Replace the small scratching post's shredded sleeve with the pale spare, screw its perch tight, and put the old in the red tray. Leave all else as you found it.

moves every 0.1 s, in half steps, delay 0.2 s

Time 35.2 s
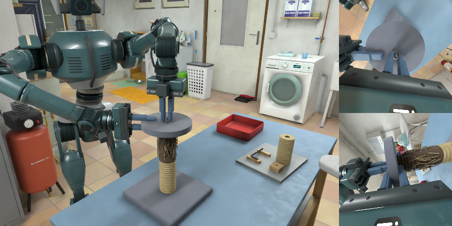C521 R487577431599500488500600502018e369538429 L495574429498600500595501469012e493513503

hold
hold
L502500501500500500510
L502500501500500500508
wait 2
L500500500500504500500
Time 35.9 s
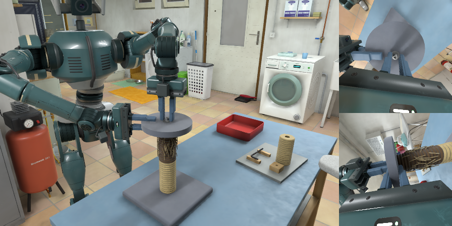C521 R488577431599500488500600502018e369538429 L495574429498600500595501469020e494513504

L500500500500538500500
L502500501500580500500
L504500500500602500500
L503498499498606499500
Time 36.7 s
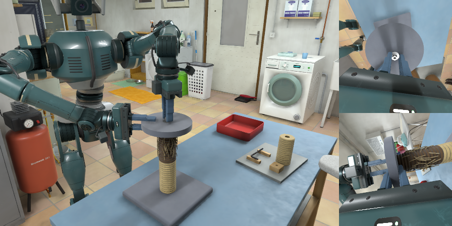C521 R487577431599500488500600502018e369538429 L496574429499600500528500404020e495515504

L502500501499608502500
L500500500499608502500
L500500500497608501500
L500500500498608499500
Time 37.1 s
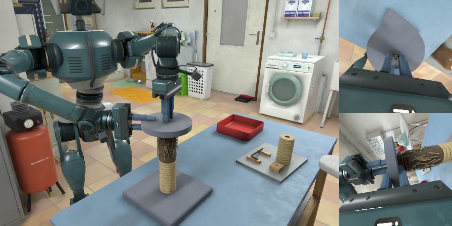C521 R487577431599500488500600502018e369538429 L496574429498600501443499418020e496518504

L500500500498608499500
L498500499500608500500
L500500500500608500500e499500502
L500500500499604502500
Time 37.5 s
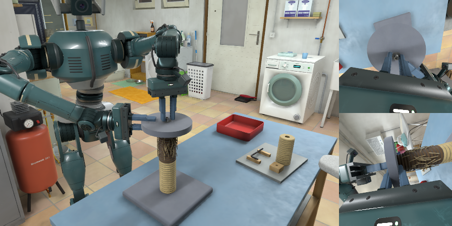C521 R487577431599500488500600502018e369538429 L496574429499600500403499474020e497519504

L500500500499568502500
L500500500500526500500
hold
hold
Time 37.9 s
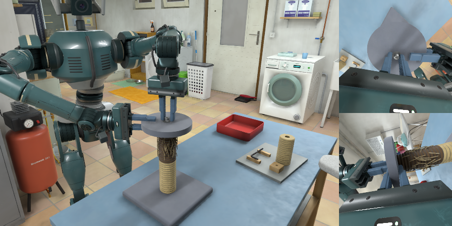C521 R487577431599500488500600502018e369538429 L496574429498600500405498533020e497519504

L500500500500500500480
hold
hold
hold
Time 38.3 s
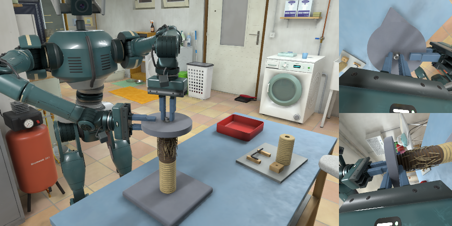C521 R487577431599500488500600502018e369538429 L495574429498600501406498534014e497519504

L505500498498494499500
L505500498498460499500
L505500498501420498500
L505500498501396498500
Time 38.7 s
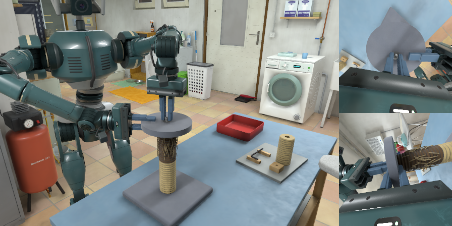C521 R487577431599500488500600502018e369538429 L495574429498600500403498523012e497519504

L505500498501390498500
L507500499501390498500
L507500499501390498500
L507500499501390498500
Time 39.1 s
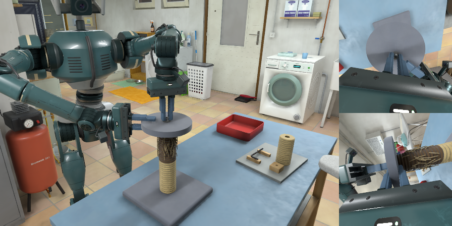C521 R487577431599500488500600502018e369538429 L495574429498600501409498458012e497519504

L507500499501390498500
L507500499502392496500e493486501
L507500499502392496500
L507500499502390496500
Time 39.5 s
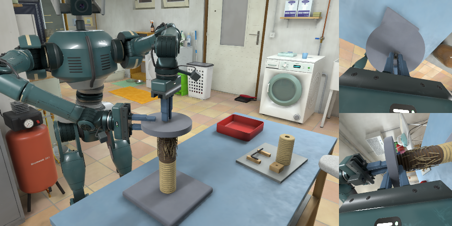C521 R487577431599500488500600502018e369538429 L495574429498600500475500403012e496517504

L507500499501390498500
L507500499501390498500
L508500502501390498500
L508500502501390498500
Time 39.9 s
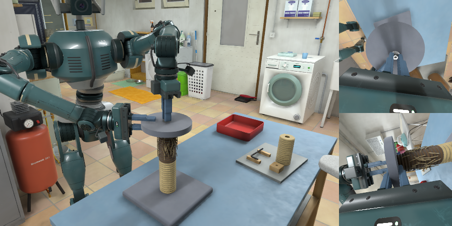C521 R487577431599500488500600502018e369538429 L495574429498600500551501414012e495515504

L506500501501394498500
L506498501501430498500
L506496501501472498500
hold
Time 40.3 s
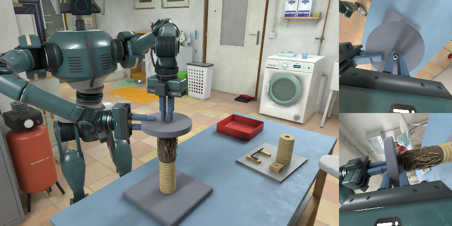C521 R487577431599500488500600502018e369538429 L495574429498600500594501465012e494513504

L506496501
L506498501500498500500
hold
L504500502501498498512
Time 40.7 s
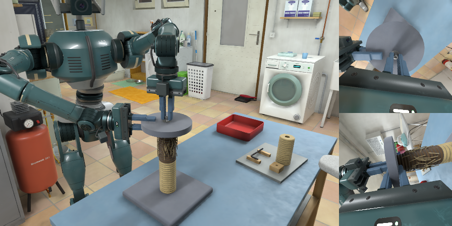C521 R487577431599500488500600502018e369538429 L495573429499600500594501467012e494513504

hold
L506500501
L503500499500500500500
L500498500500500500540
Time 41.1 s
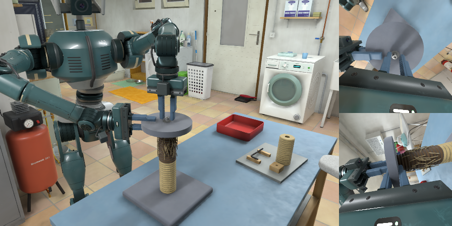C521 R487577431599500488500600502018e369538429 L496573429499600500595501468024e494513504

L497482501500500500540
L499462502500500500540
R500494500 L500452500500500500539
R500490500 L498456499
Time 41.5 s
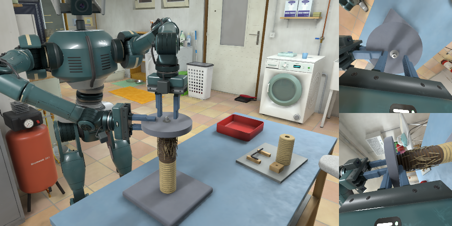C521 R487577431599500488500600502018e369538429 L496570429499600500595501468051e493512504

R500482500 L498470499
R499478502
R501474503
R499476502499500497500
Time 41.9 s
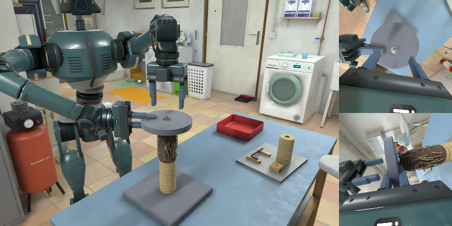C521 R487574431599501488500600502018e368536429 L496563429499600500595501468081e492510504

R481482501
R457490504
R427492504
R407488499 L499500502500502500500
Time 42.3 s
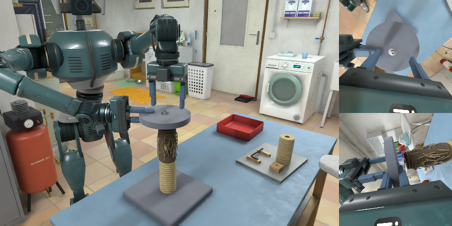C521 R485570432599500488500600502018e366534429 L496563429499600500595501468081e492510504

R410482469e406486501 L499506502500510500500
R428476436 L500514500500522500500e501502503
R454472409 L501522498500536500500e502506501
R473472394500502500500 L500526500498548499500e509508500
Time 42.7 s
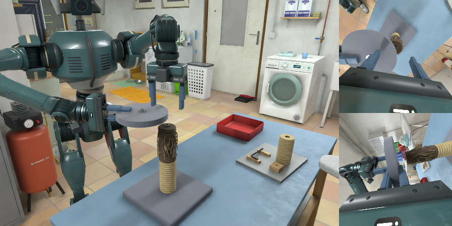C521 R467567428599500488501600502018e349531428 L495564429499600500593501463081e492510504

R484464384500506496500 L503532504501554498500e510512503
R487466386 L502530501500556500500
R487470390 L500522500500546500500
R486470397e523482499 L500518500498532499500
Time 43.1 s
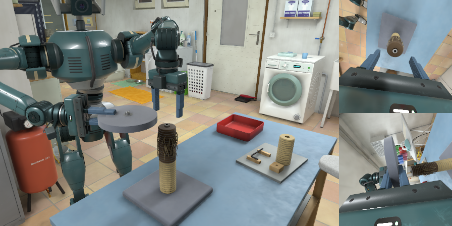C521 R462562406599500488501600502018e341530429 L496570429499600500575501433081e493512504

R489476419501502498500e520500497 L500510500498516499500
R492486443e513508498
R496492470
R500496488
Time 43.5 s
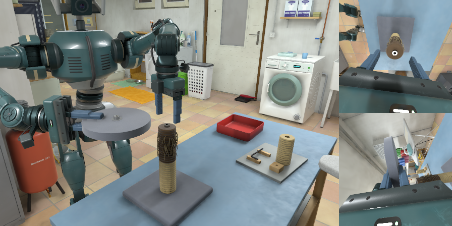C521 R459557387599499488501600502018e345526429 L496573429499600499560500420081e495513504

R501498498
hold
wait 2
L499522502502500501495
L496546503
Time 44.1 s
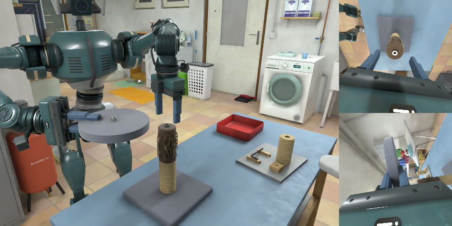C521 R459556384599499488501600502018e346527429 L496573429499600500560500420081e495513504

L495566502
L496570500
L497564501
L499550502
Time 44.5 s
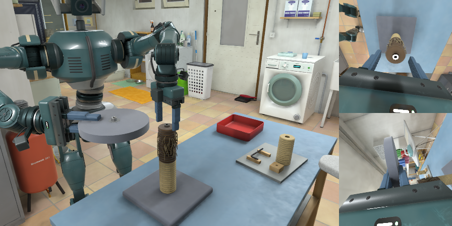C521 R459556384599499488501600502018e346527429 L495581429499600500560501420076e496517503

L500528500
hold
hold
L499498502500500500460
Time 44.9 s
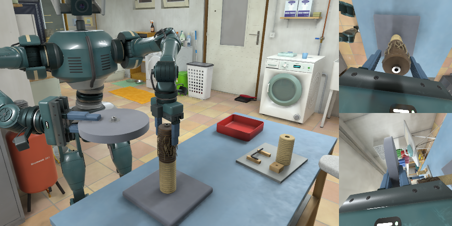C521 R459556384599499488501600502018e346527429 L495592429499600500560501420076e496522503

L500498500500500500460
L500500500500500500460
L500500500500500500460
L499500502500500500490
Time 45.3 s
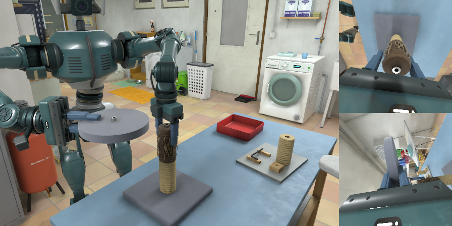C521 R459556384599499488501600502018e346527429 L495592429499600500560501420058e496522502

L499500502500500500490
L499500502500500500490
hold
hold
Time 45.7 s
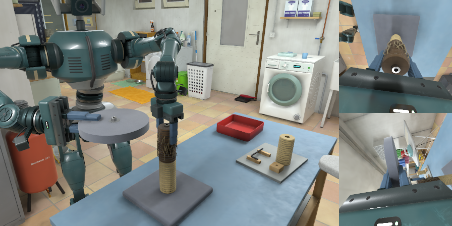C521 R459556384599499488501600502018e346527429 L495592429499600500560500420057e497522503

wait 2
L499476502
L499450502
L500422500
L502410501
L502402501
L500402500
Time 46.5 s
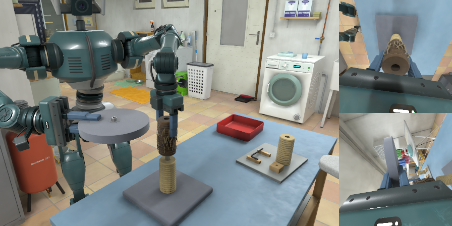C521 R459556384599499488501600502018e346527429 L495581429499600500560501420056e496516504

L501404503
L508410511
L530436541
L552468576
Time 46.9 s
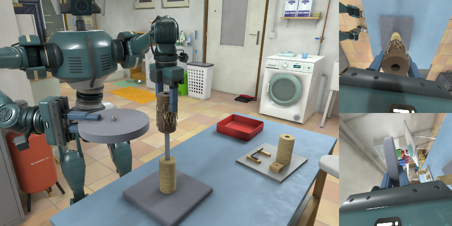C521 R459556384599499488501600502018e346527429 L495560429499600500560500420057e492508505

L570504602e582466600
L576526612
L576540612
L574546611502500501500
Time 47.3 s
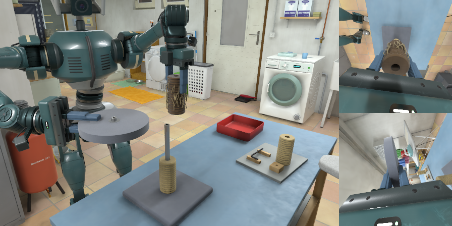C521 R459556384599499488501600502018e346527429 L505555443500600500560500420057e504502518

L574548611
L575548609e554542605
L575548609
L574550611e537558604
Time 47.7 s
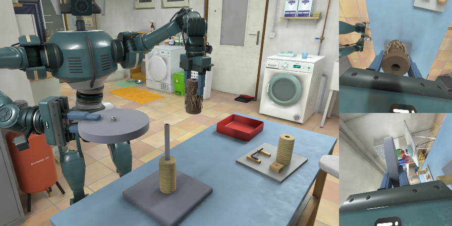C521 R459556384599499488501600502018e346527429 L523565469499600500560500420057e521507548

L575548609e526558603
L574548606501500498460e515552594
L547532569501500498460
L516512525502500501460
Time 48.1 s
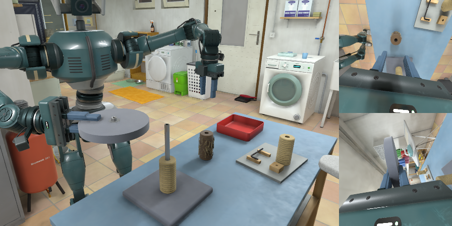C521 R459556384599499488501600502018e346527429 L537574490499600500560500420047e527516564

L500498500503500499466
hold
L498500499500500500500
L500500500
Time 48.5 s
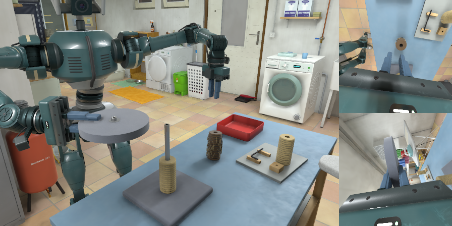C521 R459556384599499488501600502018e346527429 L543579499499600500560501420016e527520572

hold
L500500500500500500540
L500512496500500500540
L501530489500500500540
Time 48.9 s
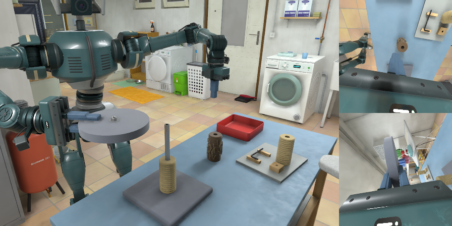C521 R459556384599499488501600502018e346527429 L543579498499600500560501420000e527520572

L503556479500500500540
L506582469500500500540
L506596464499500497540e508534452
L506596464499500497540
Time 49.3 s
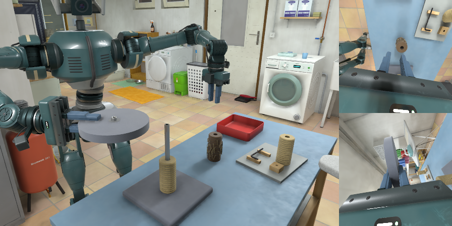C521 R459556384599499488501600502018e346527429 L543587495499600500560501420035e528522566

L503578470498500499536
L503552479
L502528488
hold
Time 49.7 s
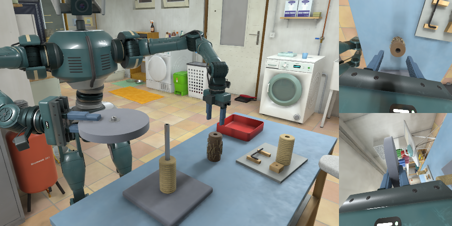C521 R459556384599499488501600502018e346527429 L544604489500600501560501420067e529528559

hold
hold
hold
L500524500
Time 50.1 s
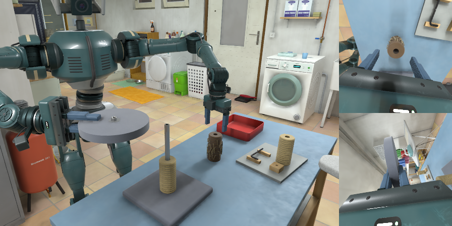C521 R459556384599499488501600502018e346527429 L545608487500600500560500420085e529529557

L500550500500500500490
L501566503
L502568501
L499564502
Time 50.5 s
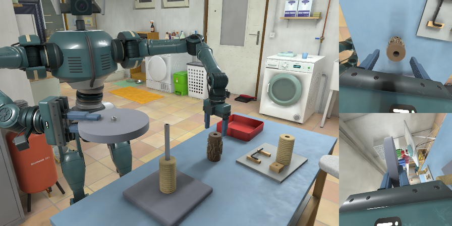C521 R459556384599499488501600502018e346527429 L545615487500600500560500420080e529531556

L500552500
L500530500
hold
hold
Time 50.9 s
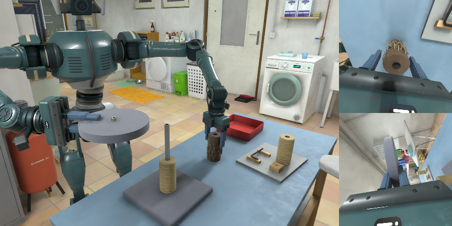C521 R459556384599499488501600502018e346527429 L545627487500600500560500420075e529537552

L499498502500500500460
L500498500500500500460
L500500500500500500460
L500500500500500500460
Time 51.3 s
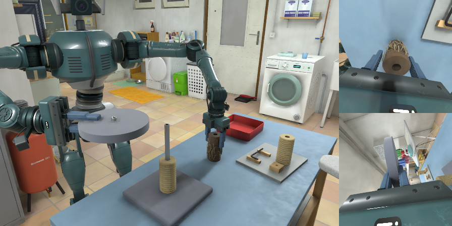C521 R459556384599499488501600502018e346527429 L545627487500600500560500420060e529537552

L499500502500500500490
L500500500500500500490
L500500500500500500490
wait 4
L500478500
L500454500
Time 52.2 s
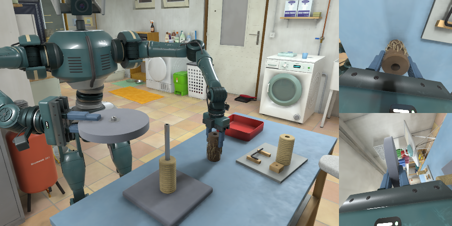C521 R459556384599499488501600502018e346527429 L545627487500600500560500420057e529537552

L500422500
L502404505e501458528
L515408526e500460546
L529430555
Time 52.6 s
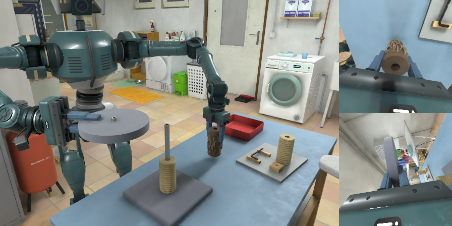C521 R459556384599499488501600502018e346527429 L545616487500600500560500420057e529531556

L546462587
L558486607
L564500617
L567500616
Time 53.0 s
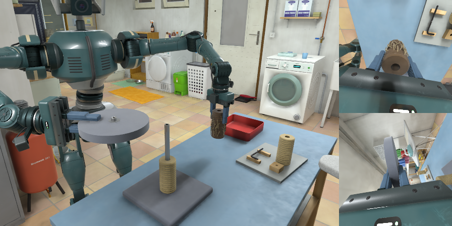C521 R459556384599499488501600502018e346527429 L552603501500600500560500420057e529529573

L566500618
L565498615
L565500615
L565502615
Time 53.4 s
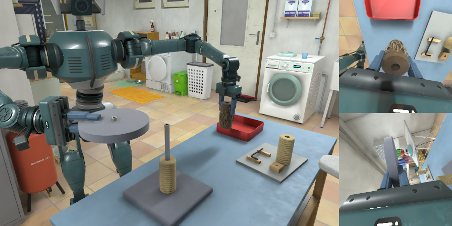C521 R459556384599499488501600502018e346527429 L567603526500600500560500420057e525534589

L560516610
L554526598
L538532568
L522530539
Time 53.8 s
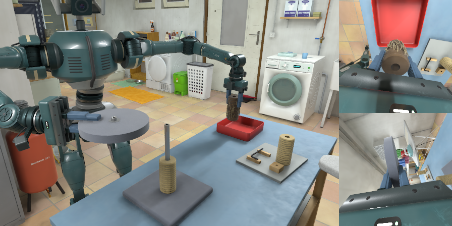C521 R459556384599499488501600502018e346527429 L579604547500600499560500420057e523537596

L509520516
hold
hold
hold
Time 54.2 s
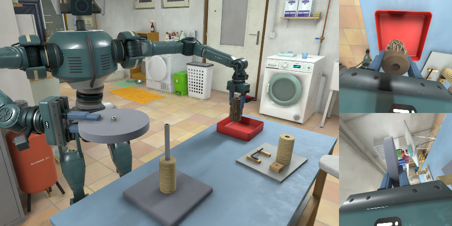C521 R459556384599499488501600502018e346527429 L584611557500600500560500420057e522538597

hold
L500514500
L500532500
L500550500
L500558500
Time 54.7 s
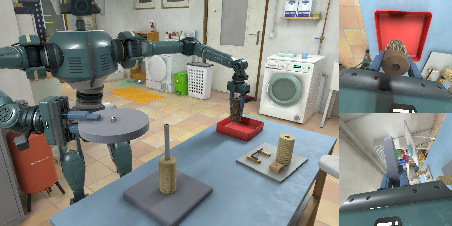C521 R459556384599499488501600502018e346527429 L584612557500600500560500420057e523538596

L499550502
L500534500
L500522500
L500516500
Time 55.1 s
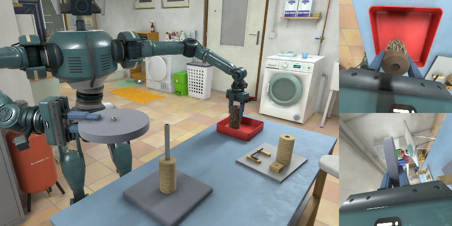C521 R459556384599499488501600502018e346527429 L584623557500600500560500420057e524539592

hold
hold
hold
L500500500
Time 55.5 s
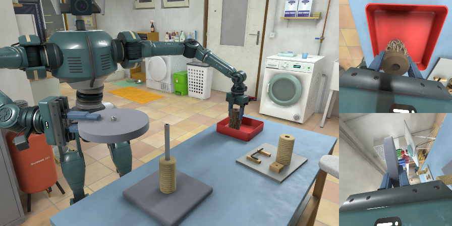C521 R459556384599499488501600502018e346527429 L584626557500600500560500420057e525539590

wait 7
L500500500500500500521
hold
hold
hold
